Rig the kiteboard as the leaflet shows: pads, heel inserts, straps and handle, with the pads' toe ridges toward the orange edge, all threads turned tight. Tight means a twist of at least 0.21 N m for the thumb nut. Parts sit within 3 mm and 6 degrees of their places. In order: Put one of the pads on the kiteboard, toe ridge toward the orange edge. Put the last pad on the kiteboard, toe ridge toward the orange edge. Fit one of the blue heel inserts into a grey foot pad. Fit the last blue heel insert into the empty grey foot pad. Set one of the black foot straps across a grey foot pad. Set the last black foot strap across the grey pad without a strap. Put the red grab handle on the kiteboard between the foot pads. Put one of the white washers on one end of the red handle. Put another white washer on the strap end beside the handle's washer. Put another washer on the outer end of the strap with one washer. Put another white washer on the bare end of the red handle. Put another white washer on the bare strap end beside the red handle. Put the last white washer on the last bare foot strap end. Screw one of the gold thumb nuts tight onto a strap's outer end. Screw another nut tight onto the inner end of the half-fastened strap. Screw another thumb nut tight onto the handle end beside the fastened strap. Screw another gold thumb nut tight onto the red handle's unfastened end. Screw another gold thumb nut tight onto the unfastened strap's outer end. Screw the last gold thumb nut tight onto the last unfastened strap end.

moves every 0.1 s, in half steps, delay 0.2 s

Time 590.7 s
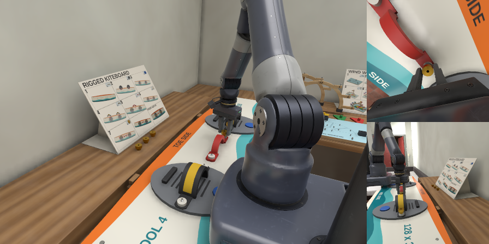C524 R548609462500600499428500570030e550478418

R501500498500616500500
R501498498500618500500
R501498498501616498500
R501500498501618498500
R501500498500620500500
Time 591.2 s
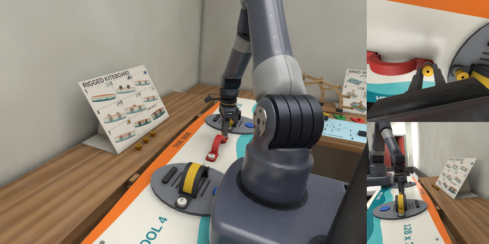C524 R548609462500600499512501599027e550478418

R501500498500618500500
R501500498500616500500
R501500498500618500500
R501500498500620500500
R501500498500618500500
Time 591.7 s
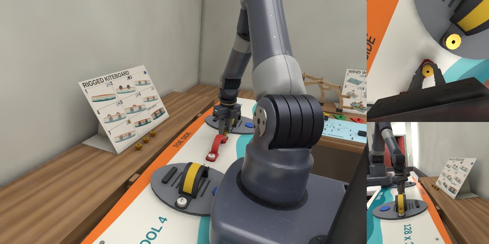C524 R548609462500600499594500534027e550478419

R501500498500598500500
R501500498500578500500
R501498498500566500500
R499498498500566500500
R499498498500566500500
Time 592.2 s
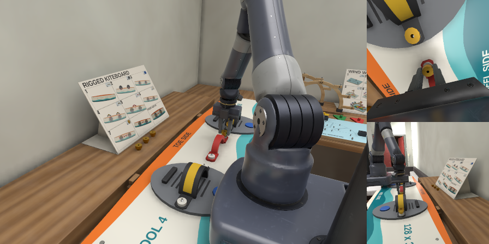C524 R548609462500600499584500446027e550478419

R499498498500568500500
R501498498500566500500
R501498498500564500500
R499498498500566500500
R499498498500566500500
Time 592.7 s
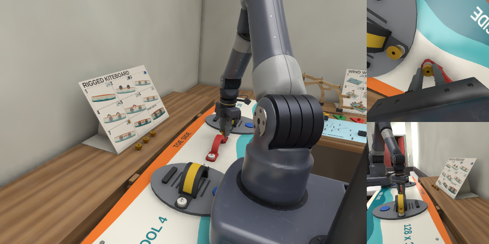C524 R548609462500600499537499407027e550478419

R499498498500566500500
R499498498500564500500
R499498498500566500500
R501498498500566500500
R501498498500564500500
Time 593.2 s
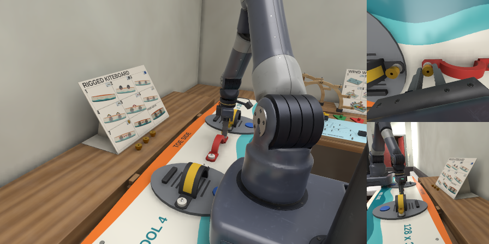C524 R548609462500600499475499403027e550478418

R501498498500566500500
R499498498500568500500
R499498498500568500500
R499498498500566500500
R500498500500564500500
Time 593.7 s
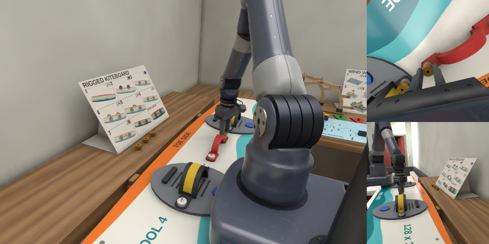C524 R548609462500600500420500440027e550478418

R500498500500540500500
R500498500500514500500
R501498498500502500500
hold
R501498498500492500511
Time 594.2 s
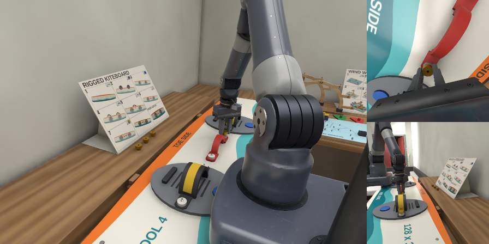C524 R548609462500600499406500467025e550478418

R501498498500452500500
R500498500500410500500
R498500499500390500500
R499500498500390500500
R501500498500386500500
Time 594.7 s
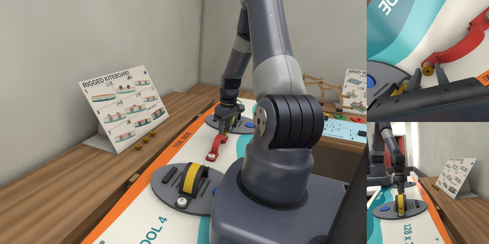C524 R548609462500600499429499429036e550478418

R501498498500388500494
R500498500500386500500
R500498500500396500500
R501500498500434500500
hold
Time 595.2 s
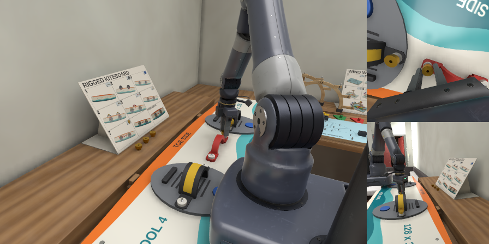C524 R548609462500600499536499407030e550478418

hold
hold
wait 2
R500498500500526500485
R500498500500552500500
R500500500500564500500
